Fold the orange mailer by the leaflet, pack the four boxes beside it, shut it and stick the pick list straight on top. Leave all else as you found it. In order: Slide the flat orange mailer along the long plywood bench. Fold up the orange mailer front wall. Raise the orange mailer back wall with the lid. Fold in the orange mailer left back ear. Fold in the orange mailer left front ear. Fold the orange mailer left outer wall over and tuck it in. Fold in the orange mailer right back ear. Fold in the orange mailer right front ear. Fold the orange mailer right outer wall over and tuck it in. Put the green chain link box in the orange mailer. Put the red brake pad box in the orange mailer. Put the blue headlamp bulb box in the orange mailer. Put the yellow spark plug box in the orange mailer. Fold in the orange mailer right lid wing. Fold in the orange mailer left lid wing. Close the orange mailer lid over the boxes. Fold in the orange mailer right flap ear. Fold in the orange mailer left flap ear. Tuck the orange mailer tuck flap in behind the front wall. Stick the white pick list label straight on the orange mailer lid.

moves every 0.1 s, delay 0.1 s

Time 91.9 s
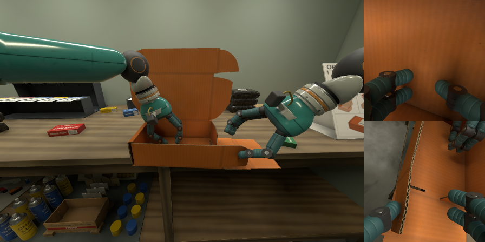C523 R533545325439574530485453587054t500463646i512535647m488534647e621499256 L488554340535593510406535499024t500521645i512479647m488479647e411495285 E498523

R473499530504508491500
R469499519499509489500t500502500
R471499508492509489500
R475499501488507489500
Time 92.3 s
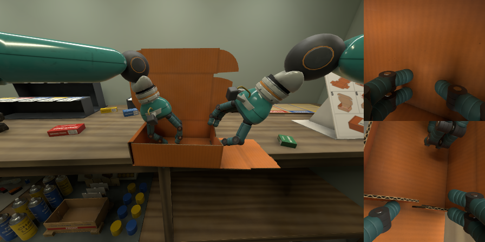C523 R521544333455583534489457590054t500464646i512535647m488535647e608500270 L488554340535593510406535499024t500521644i512479647m488479647e411495285 E498523

R477501496485504490500t500502500
R479502491483500492500m500499500
R481503488484497494500t500501499
R488503492490498496500
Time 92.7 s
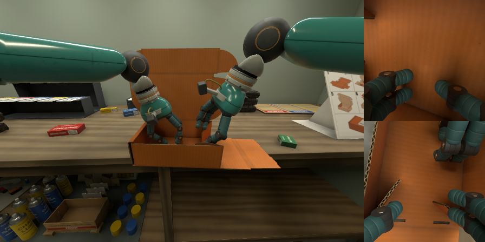C523 R513544329466593515486480597051t500467645i512535647m488535647e595498281 L488554340535593510406535499024t500521644i512479647m488479647e412495285 E498523

Rt500499500
R500501501499500500500t500498500
R502500502501500501500t500497500 Lt500516505
R509495507507501503500
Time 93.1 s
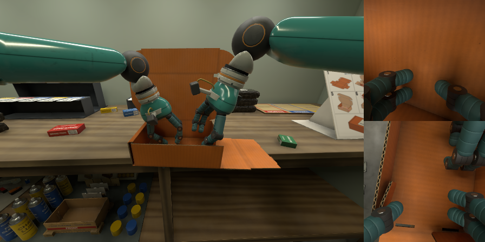C523 R512544328467594512486482597051t500466645i512535647m488534647e594498282 L488554340535593510406535499024t500520644i512479647m488479647e412495285 E498523

R517489511513503505500
R524484507515504507500t500498501
R528480498515503509500
R533477487514503511500e549490459
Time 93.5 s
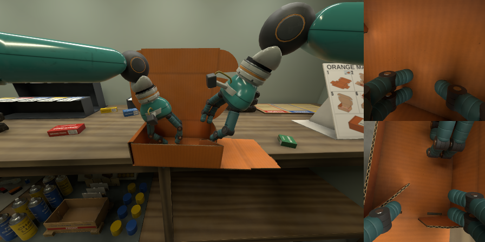C523 R519538330461587531492464593053t500464645i512535647m488534647e603497276 L488554340535593510406535499024t500520645i512479647m488479647e411495285 E498523

R533478480511502511500t500501500
R521486485506501507500
R507496496
Lt500516504
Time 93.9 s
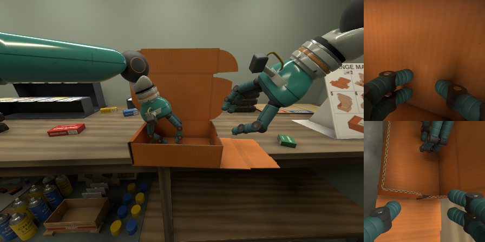C523 R530529324452576544500450587053t500464646i512535647m488534647e621492260 L488554340535593510406535499024t500521645i512479647m488479647e411495286 E498523

hold
hold
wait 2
R501501502
hold
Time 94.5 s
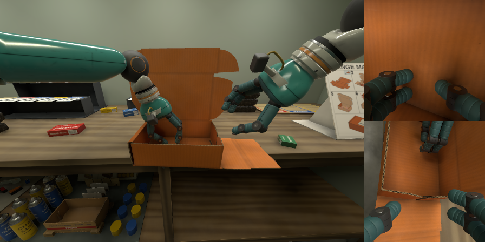C523 R530530324452576543500451587053t500464646i512535647m488534647e621492260 L488554340535593510406535499024t500521645i512479647m488479647e411495285 E498523

hold
hold
R521505494498499503500t500492500i500508500m500509500 Lt500516504
R541510485496499505500t500488500i500512500m500512500
R550511481495499507500m500511500
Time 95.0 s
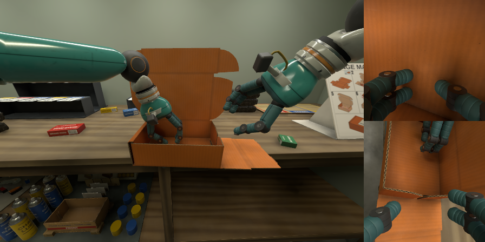C523 R536531321450576541500452588061t500460646i512539647m488539647e627488250 L488554340535593510406535499024t500520645i512479647m488479647e412495285 E498523

R549511481495498507500
R549511483495498507500
R547513483495499507500
R543521483495499506500
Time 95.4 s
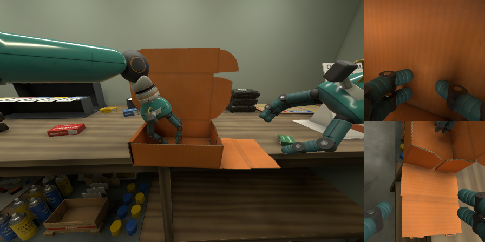C523 R557535312441573535503459591077t500453646i512547647m488547647e635475231 L488554340535593510406535499025t500521645i512479647m488479647e411495285 E498523

R536531484496499506500
R523542487497499505500e502519487
R511550490497499503500e500532493
R503553494e497540497
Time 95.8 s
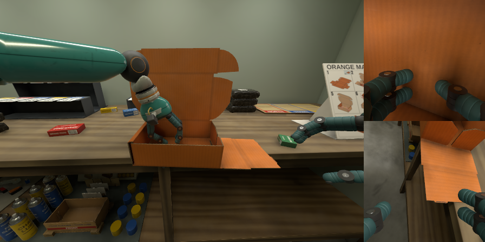C523 R570549304435569531505464593077t500453646i512547647m488547647e636482224 L488554340535593510406535499025t500521645i512479647m488479647e411495285 E498523

R498553497e494541500 Lt500515504
R489544502500500500500e492535505
R482533504
R478513506498502499500
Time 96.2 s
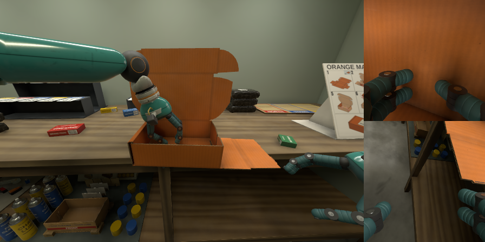C523 R567570303434569530505464593077t500453646i512547647m488547647e633498226 L488555340535593510406535499024t500521644i512479647m488479647e411495285 E498523

R477494506496505499500
R483478505495508499500
R488469502494509498500
R486465501493507498500
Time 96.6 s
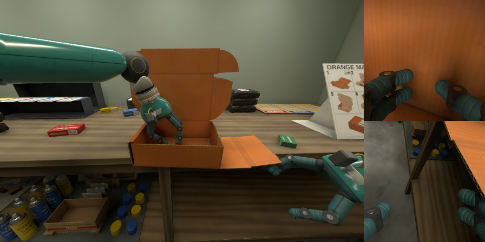C523 R560567305437571531511468594077t500453646i512547647m488547647e633494231 L488555340535593510406535499024t500521644i512479647m488479647e412495285 E498523

R481464502493505498500
R476466503494504498500
R472469503495504497500
R467475503499506494500
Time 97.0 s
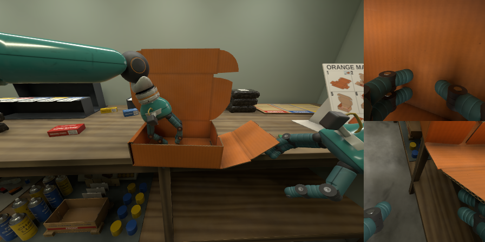C523 R550550305443576530520477595077t500453646i512547647m488547647e633483238 L488555340535593510406535499024t500521644i512479647m488479647e412495285 E498523

R464482504503508492500
R465491505504511492500
R468499507503513492500
R470503508502514491500i500500499 Lt500515505
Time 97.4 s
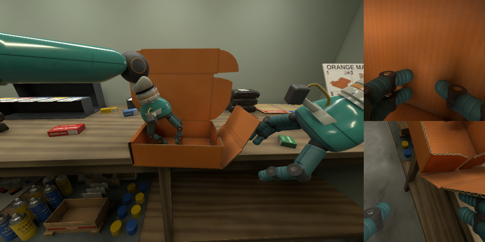C523 R536543307457581540530471591077t500452646i512547647m488547647e625494251 L488555340535593510406535499024t500521644i512479647m488479647e412495285 E498523

R472505508501514491500
R476504511501514492500
R480503514502513492500
R485498517505509492500
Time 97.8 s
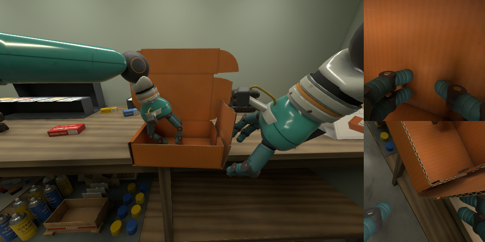C523 R526544310474584549542465583077t500452646i512547646m488547647e613505263 L488555340535593510406535499024t500520645i512479647m488479647e412495285 E498523

R491493518508504493500i500500501
R496495512
R499500505
hold
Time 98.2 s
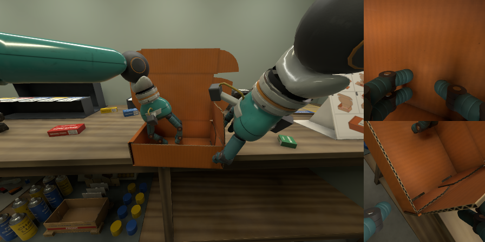C523 R522542316486581558545454576077t500452646i512547647m488547647e602507272 L488555340535593510406535499024t500520645i512479647m488479647e412495285 E498523

Lt500516504
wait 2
R498498511502493498500i500499500
R495494518504487497500
R493496516502484497500
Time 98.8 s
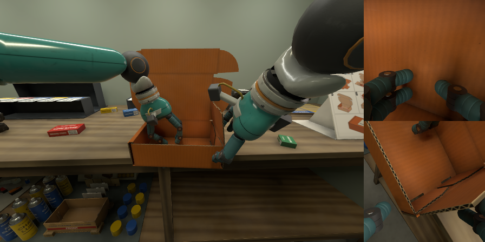C523 R521541319484580558539451578077t500452646i512547647m488547647e603505272 L488555340535593510406535499024t500521645i512479647m488479647e412495285 E498523

R493500510499482496500
R493502507497481496500e505484505
R492502506495481496500i500498501
R491503506493482496500
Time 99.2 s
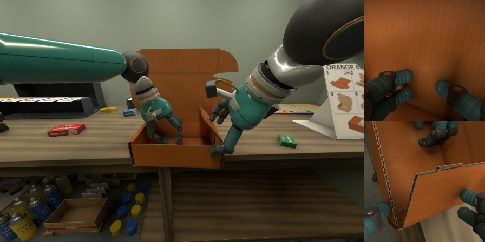C523 R519540322474582551515451586078t500452646i512548646m488547647e605498274 L488554340535593510406535499024t500521644i512479647m488479647e411495286 E498523

R490504506491483496500i500497501
R491507506489485494500i500496500
R492508506487488493500
R493508506486491491500
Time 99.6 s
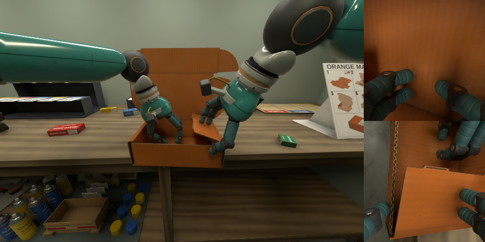C523 R515541323470590533491463593078t500451646i512547647m488547647e600494279 L488554340535593510406535499024t500521644i512479647m488479647e411495286 E498523

R493509506485493490500i500500499
R495510505485497488500i500501500
R497511505486501486500i500502500m500498500
R499512505488505486500
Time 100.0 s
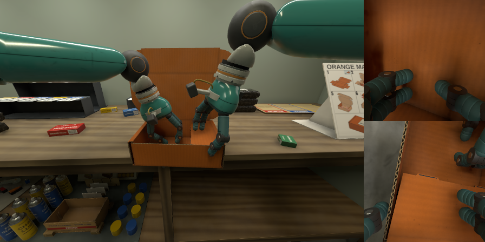C523 R513544324483598511480486597078t500451646i512546647m488548646e587491288 L488554340535593510406535499024t500521644i512479647m488479647e411495286 E498523

R501513504489507486500t500502500
R504515503491510487500 Lt500516505
R504517503494512489500m500498501
R502517503496510492500m500497501
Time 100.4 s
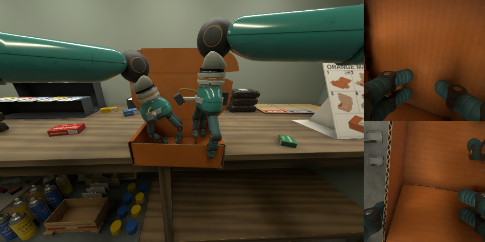C523 R513548325502600497491503600078t500452645i512547647m488548646e576491292 L488554340535593510406535499024t500520644i512479647m488479647e411495286 E498523

R500516502497506495500
R502515502497505496500
R506514502498507497500
R512508502498512498500
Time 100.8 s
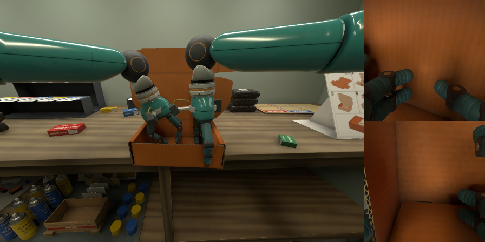C523 R513553325509599493499507600077t500452645i512547647m488547646e572492292 L488554340535593510406535500024t500520645i512479647m488479647e412495286 E498523

R512499502499514500500
R511498502500510499500 Lt500519505
Rt500499500 L499514499
Lt500521505
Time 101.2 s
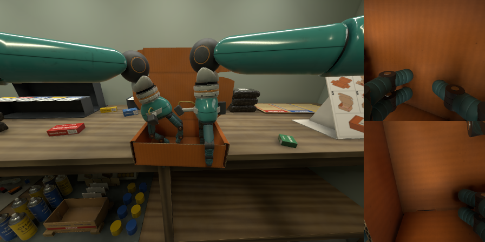C523 R516553325509599491513508599077t500452646i512547647m488547647e574493292 L488554340535593510407536500021t500518644i512479647m488479647e411495285 E498523

R503501502 L498515499
L499516499
R504500502 Lt500522504
R505500502 Lt500523504
R505500502m500498499
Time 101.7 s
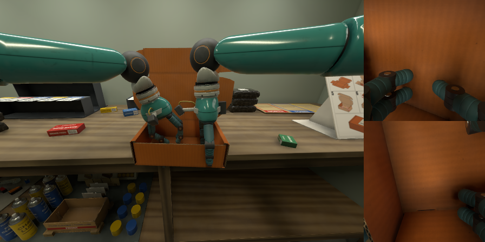C523 R516553325509599491513508599078t500452646i512547647m488546647e574493292 L488554341536593511407536500022t500518644i512479647m488479647e412495285 E498523

R505499501m500499499 Lt500523505
Lt500523505
R504499502 Lt500524505
R505499502
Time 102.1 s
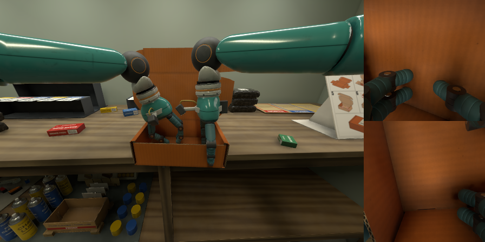C523 R517553325509599491513508599078t500451646i512547647m488546646e575493291 L488554341536593511407536500022t500519643i512479647m488479647e412495285 E498523

hold
Lt500525505
Rm500501500
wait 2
R504499502 L497516499
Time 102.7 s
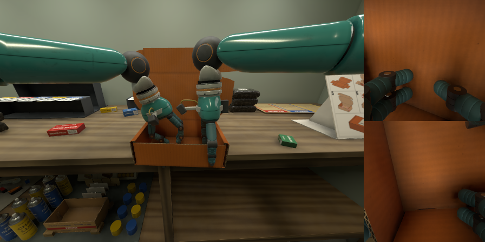C523 R517553325509599491513508599078t500451646i512547647m488546646e575493291 L489554341536593511407536500023t500519644i512479647m488479647e412495285 E498523

Lt500525506
R505499502
R505499502m500501500 Lt500526506
R504498502
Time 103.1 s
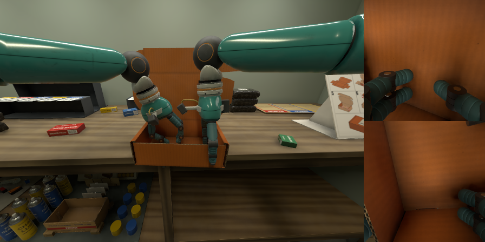C523 R518552325509599491513508599078t500451646i512547647m488547647e576492291 L489554341536593511407536500023t500519644i512479647m488479647e412495285 E498523

R504498502 Lt500526505
R505498503
R505498503
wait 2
R505499503
R505501503
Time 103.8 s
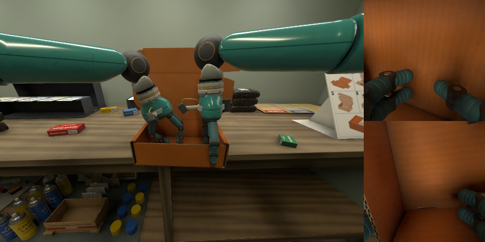C523 R518552324509599490513509599078t500451646i512547647m488547647e576492291 L489554341536593511407536500023t500519644i512479647m488479647e412495285 E498523

R505503503
R505504502
R505505502
R505506502m500502500
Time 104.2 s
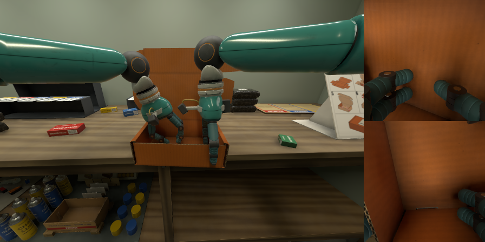C523 R518553325509599491513508599078t500451646i512547647m488546646e576493291 L489554341536593511407536500023t500519644i512479647m488479647e412495285 E498523

R505506502
R505505502499502500500
hold
Lt500527505
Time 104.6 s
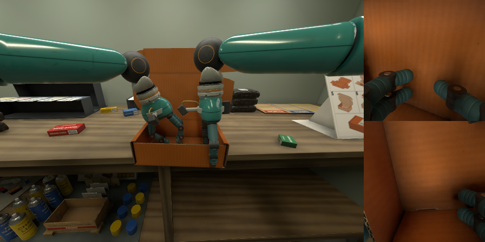C523 R518553325509599491512507599078t500451646i512547647m488546646e576493291 L489554341536593511407536500023t500519644i512479647m488479647e412495285 E498523

hold
R499502502500499500500
R498503503500496500500
R495503504499494500500m500502501
R491502504500493500500 L497516499t500527504
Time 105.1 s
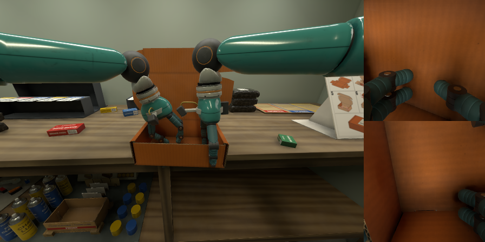C523 R517554325510599492507508599079t500451646i512547647m488548647e574493292 L488554341536593511407536500023t500520644i512479647m488479647e411495285 E498523

R491501503500494500500t500501500m500499500
R496500502500497500500
hold
Rt500502500 Lt500525505
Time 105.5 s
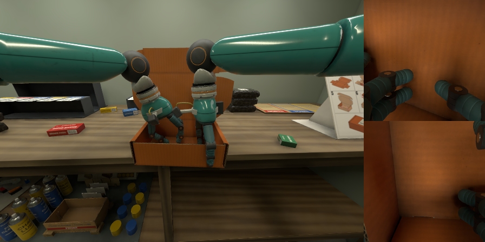C523 R515554325510599493501507600079t500451645i512547647m488547647e572493292 L489554341536593511407536500024t500521644i512479647m488479647e411495285 E498523

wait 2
R499501502t500503500
R498501502
hold
Lt500524505
Rt500503500
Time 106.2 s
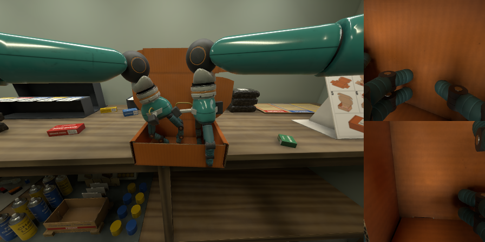C523 R514554325510599493501507600078t500451645i512547647m488547647e572493292 L489554341536593511407536500024t500520644i512479647m488479647e411495285 E498523

hold
R500498502501500500500
R500485501507500503500t500504500 Lt500524505
R501472500513501505500
R503473498516501505500
R504481497518502504500
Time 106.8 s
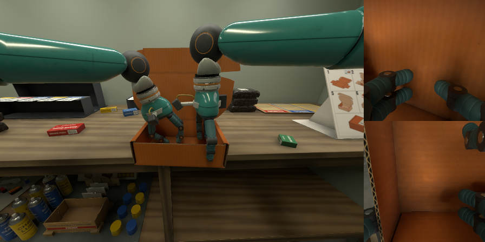C523 R514546325506600507501493600078t500451645i512547647m488547647e580489291 L489554341536593511407536500024t500520644i512479647m488479647e411495285 E498523

R505487497518502503500 Lt500524505
R505488498517503502500
R508492499511509502500
R511497500504513503500e510498496
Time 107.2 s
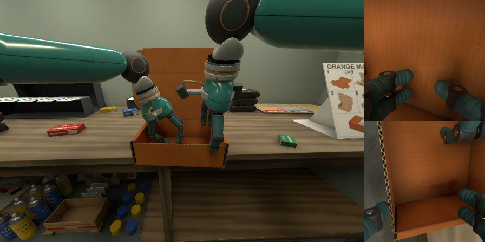C523 R517539324503595532507468594077t500452645i512547647m488547647e587488288 L489554341536593511407536500024t500520644i512479647m488479647e411495285 E498523

R510503503496512504500
R507509504491509503500
R504513503493505502500
R501514502497501500500
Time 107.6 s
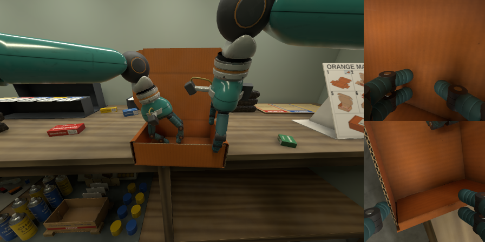C523 R520541324503596527523473594078t500452645i512547647m488547647e589489287 L489554341536593511407536500024t500520644i512479647m488479647e411495285 E498523

R500510502
R500507502 L496517499
Lt500523506
hold
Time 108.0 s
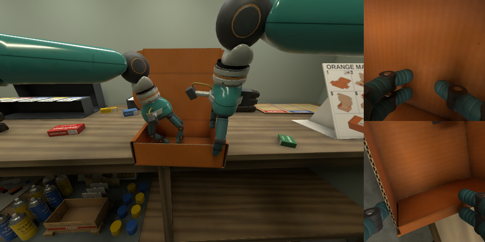C523 R520542324503596527523473593078t500452645i512547647m488548646e589490287 L489554341536593511407536500024t500520644i512479647m488479647e412495285 E498523

Rm500498501
R500503503t500501501i500496500m500494501 Lt500525505
R500486503t500499500i500488500m500487501
R502471505498498500500i500488500
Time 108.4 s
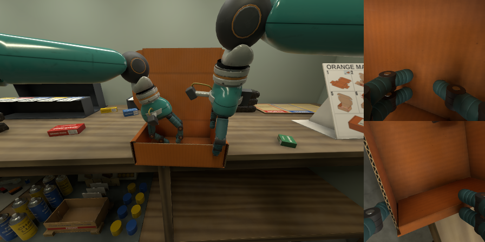C523 R521542324504596526523473594076t500452646i512545647m488546647e589489287 L488554341536593511407536500022t500518644i512479647m488479647e411495286 E498523

R512478515499492499500i500488500m500488500 L498516499t500526505
R521497523498483497500i500488500m500488500
R516505518498469493500t500501500i500493500m500492500
R505503508499456489500t500513499i500494498m500493498
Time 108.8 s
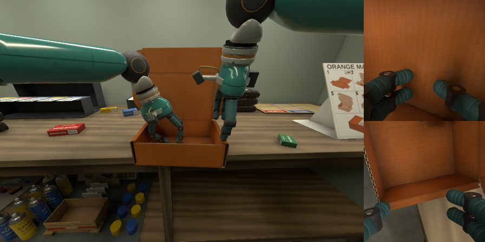C523 R527535330502597525505475597061t500452645i512529647m488530647e593484286 L488554341536593511407536500023t500519644i512479647m488479647e411495285 E498523

R499501502500450487500t500504500i500497500m500496500 L497516499t500526504
R499500501500449486500t500509500i500497500m500496500e501486501
R500501501499449486500t500512501i500498501
R499501501499449487500t500512500
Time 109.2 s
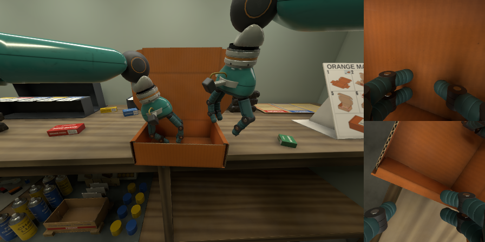C523 R527535331502597526434482573047t500461645i512525646m488525647e594479286 L489554341536593511407536500024t500520644i512479647m488479647e412495285 E498523

R500502501499449487500t500511500i500499500
R500502502499453488500t500509498i500492498m500492498
R500509503498470493500t500503500i500499500m500500501 Lt500524505
R500515504496489498500t500505499i500496499m500497499
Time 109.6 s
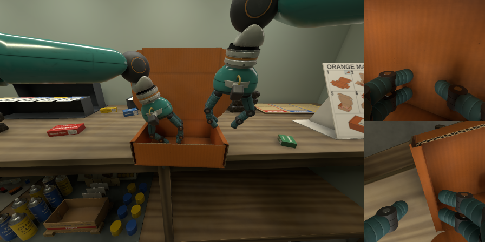C523 R527536331502597525401498512028t500475645i512521646m488520646e594477287 L489554341536593511407536500024t500520644i512479647m488479647e412495285 E498523

R500518505495498501500t500500501i500503501m500504501
R500518505496500502500
R499518505496500502500
R500518504496500501500
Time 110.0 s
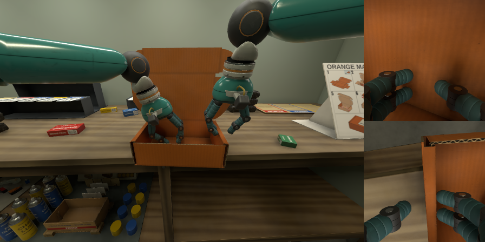C523 R527543332499598519400498508030t500475645i512523647m488523647e593481287 L489554341536593511407536500024t500520644i512479647m488479647e412495285 E498523

R500511503
R500504502499500500500 Lt500524505
hold
Lt500523505
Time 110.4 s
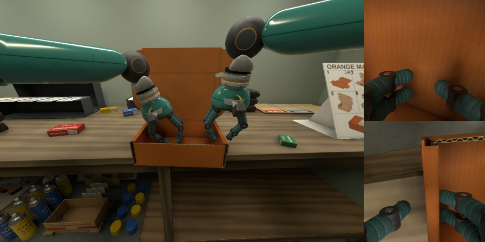C523 R527546332499599516400497508031t500475646i512523647m488524647e592483287 L489554341536593511407536500024t500520644i512479647m488479647e412495285 E498523

R499501502t500505500i500496500m500495500
R498501502i500495500
R497500502t500505500i500495500m500494500 L497514499
Rt500505500i500494500m500494500 L498502498
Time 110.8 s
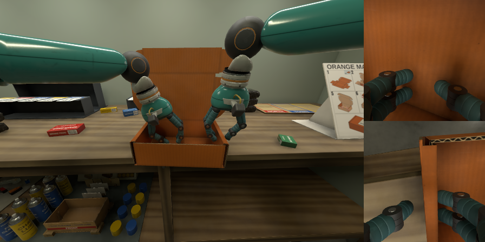C523 R527546333499599516400497508023t500479646i512520647m488520647e592483287 L489554341536593511407536500024t500520644i512479647m488479647e412495285 E498523

R499501501t500505500i500494500m500494500 L499486497
Rt500505500i500499500m500499500 L499468496
Rt500505500 L501453495t500503500
Rt500505500m500501499 L497448493500498500500t500492499
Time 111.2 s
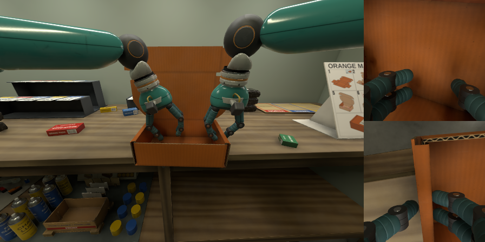C523 R526546333499599516400497508013t500486646i512517647m488517647e592482287 L488541338535593510407536500045t500541649i512479647m488479647e409489286 E498523

Rt500505500 L491452492499496500500t500484497
Rt500505500 L473466493498491501500t500485497e477478493
R499502502t500503498i500496499m500496499 L456480494496486502500e468483487
R495502513500499500500t500505497i500493498m500492498 L450489494496483502500t500495499e467488484
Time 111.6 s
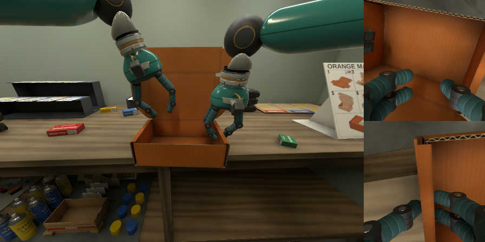C523 R526546333499599516400497508011t500490646i512517647m488518647e591482287 L477525335532594513407534486028t500524646i512479647m488479647e399479283 E498523

R491501526500497500500t500508496i500490497m500490497 L453494494496482503500
R491500532500497500500t500509496i500493498 L458498496496481503500
R491501531499497500500e477498509 L462503497496481503500
R492502529500497500500t500510496e477498509 L466506496496482503500
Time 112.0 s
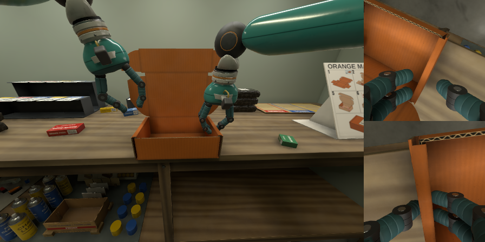C523 R523545344498599515400497504009t500489645i512515646m488516646e585482290 L460523334525595515412530462026t500523646i512479647m488479647e390476277 E498523

R492502528500497500500e476500507 L468506496497482503500
R492503527500497500500 L468507497497482503500
R493503525501497500500 L470507497497483503500
R496503515 L482506498497489502500
